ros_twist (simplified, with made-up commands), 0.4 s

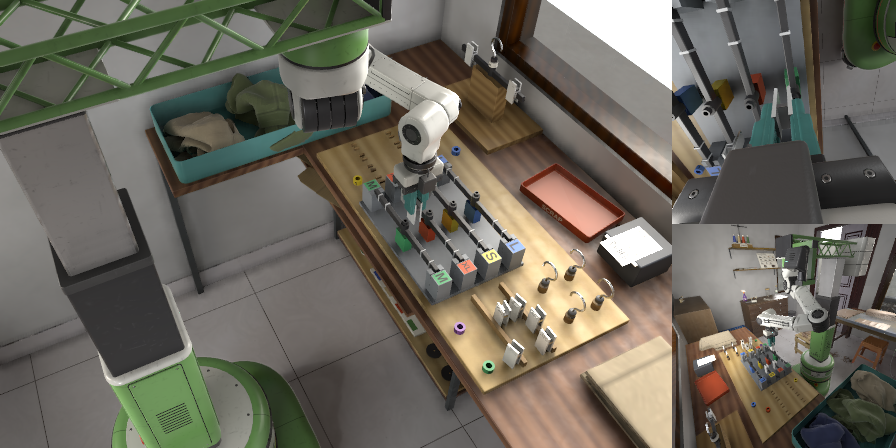R 545 15 173, 0 -1 -100, -100 -2 0, 18. Base. Camera -27 -802 1223, 28 60 -75, 90 -44 -2

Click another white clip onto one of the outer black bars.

twist: {linear: {x: -0.024, y: 0.206, z: -0.038}, angular: {x: 0.02, y: 0.00, z: -0.02}}
gripper: {position: 0.000}
cmd_vel: {linear: {x: 0.000, y: 0.000}, angular: {z: 0.000}}
